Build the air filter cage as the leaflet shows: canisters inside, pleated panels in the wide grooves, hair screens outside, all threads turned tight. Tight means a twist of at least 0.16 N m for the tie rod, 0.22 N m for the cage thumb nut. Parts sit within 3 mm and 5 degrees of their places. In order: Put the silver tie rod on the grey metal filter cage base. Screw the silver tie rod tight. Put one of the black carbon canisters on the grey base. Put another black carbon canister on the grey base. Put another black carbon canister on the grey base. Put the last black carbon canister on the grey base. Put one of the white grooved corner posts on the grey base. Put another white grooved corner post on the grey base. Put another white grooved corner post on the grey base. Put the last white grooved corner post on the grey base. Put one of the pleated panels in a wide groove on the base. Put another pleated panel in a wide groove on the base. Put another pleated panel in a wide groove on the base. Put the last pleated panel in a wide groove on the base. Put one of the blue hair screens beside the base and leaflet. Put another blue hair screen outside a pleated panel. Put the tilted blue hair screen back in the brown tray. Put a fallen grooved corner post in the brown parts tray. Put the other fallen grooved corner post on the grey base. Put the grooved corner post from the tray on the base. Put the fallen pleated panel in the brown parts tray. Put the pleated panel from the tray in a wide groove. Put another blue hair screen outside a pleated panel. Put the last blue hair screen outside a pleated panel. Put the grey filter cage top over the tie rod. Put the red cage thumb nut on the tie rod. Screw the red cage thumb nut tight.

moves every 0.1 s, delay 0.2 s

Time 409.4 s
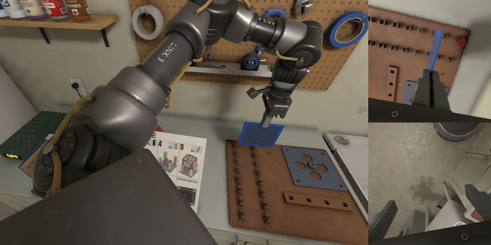C543 R617588193500600500441500581110e615514132 L573601361500600500517500599003e513516359 E554543

L473443509500532501500e472454485
L462451513500534501500e463459490
L450462517500535500500e452469499
L443475520500536500500
L441488521500536500500
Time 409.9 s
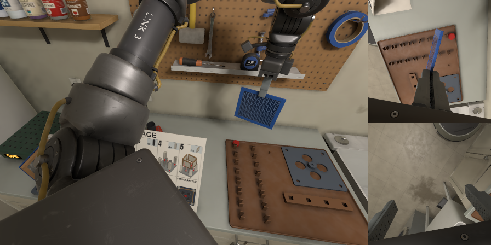C543 R617588193500600500441500581110e615514133 L558574367500600500564500577003e496496354 E554543

L444495520500534500500
L456499515500529501500
L471500510500521501500
L487500504500511501500
L496499501
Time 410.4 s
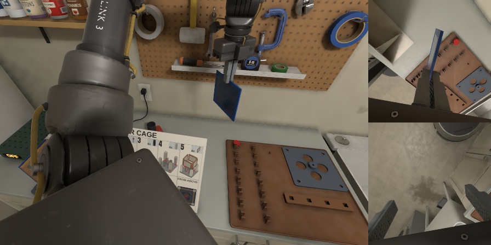C543 R617588193500600500441500581110e616514132 L534570375501600499594500533003e474493357 E554543

L500500500500501500500
hold
hold
B500500502
B500500507
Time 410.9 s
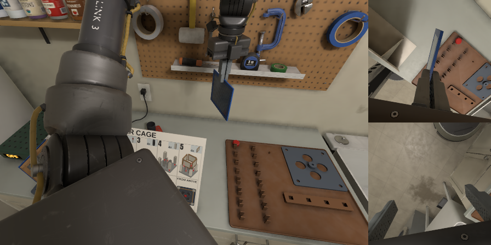C543 R617588193500600500441500581110e615514132 L532570375501600499596500530003e472493358 E554543

B500500516
B500500526
L499500501 B500500535
R499499502 L498500502 B500500542
R499499502 B500500549
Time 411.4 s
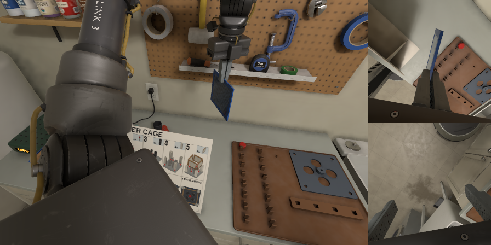C543 R617588193500600500441500581110e615514132 L532570375500600500595500530003e472493358 E554543

L498500500 B500500556
B500500563
R500500501 B500500568
B500500572
L499500501 B500500575
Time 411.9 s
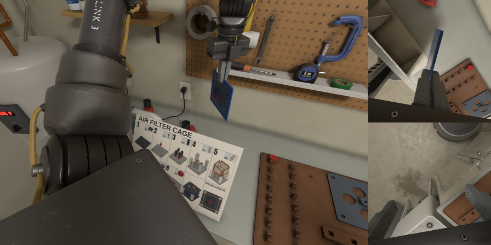C543 R617588193500600500441500581110e615513133 L532570375501600499595500530003e471493358 E554543

B500500578
B500500580
L499499499 B500500582
B500500582
B500500581
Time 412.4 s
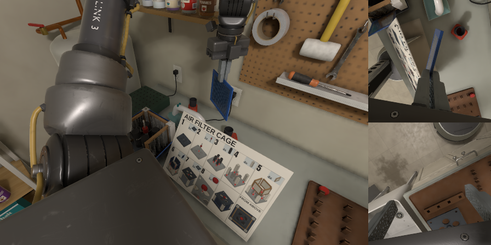C543 R617588193500600500441500581110e615513133 L532570375501600499595500530003e471493358 E554543

B500500579
B500500577
B500500572
B500500567
B500500562
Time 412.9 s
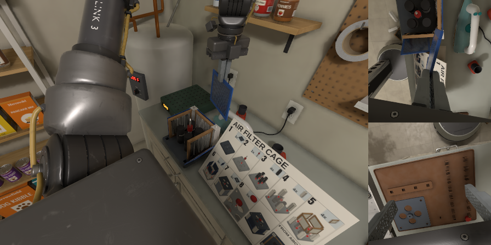C543 R617588193500600500441500581110e615513132 L532570375501600499595500530003e471493357 E554543

B500500556
B500500549
R500500499 L501500499 B500500542
B500500534
R500500498 B500500525
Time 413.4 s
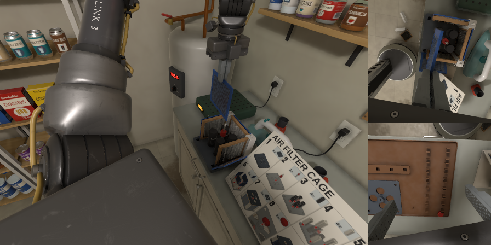C543 R617588193500600500441500581110e615513132 L532570375501600499595500530003e472493358 E554543

L501499499 B500500517
R500500498 L502499499 B500500508
hold
hold
hold
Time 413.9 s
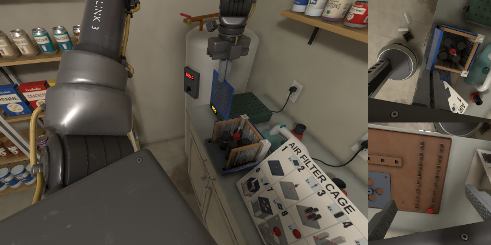C543 R617588193500600500441500581110e615513132 L533570375501600499595500530003e472493358 E554543

hold
R499500500
hold
hold
hold
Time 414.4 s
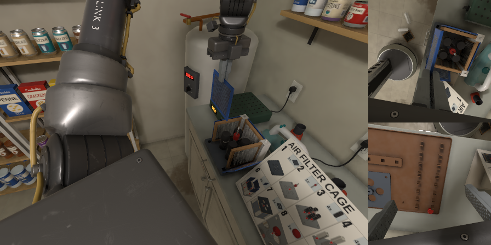C543 R617588193500600500441500581110e615514132 L532570375501600499595500530003e472493358 E554543

L503512499500501500500
L506527498500502500500
L509545497500502500500
L511556498501502500500e513534522
L508560498e513541524
L504556499e508541522
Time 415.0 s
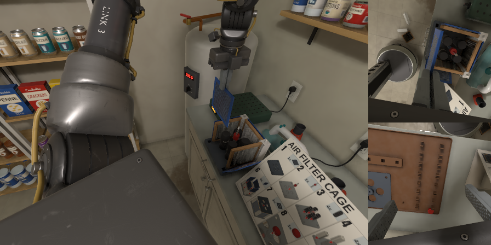C543 R617588193500600500441500581110e615514132 L535583374500600500596500528003e476502364 E554543

L501542499
L499527499
L499512499500500500500
hold
hold
